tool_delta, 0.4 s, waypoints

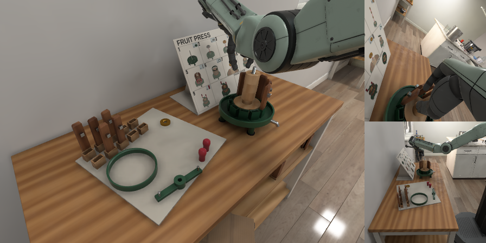R 218 304 732, 7 100 -6, 97 -5 22, 17, tips 19 32 148, 20 82 150, 8 54 79, -13 50 70. Base. Camera 518, -1 61 79, 100 1 0

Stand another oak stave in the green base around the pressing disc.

R483428488499510468499t500499500i500500500m500500507r500499508 B500500500
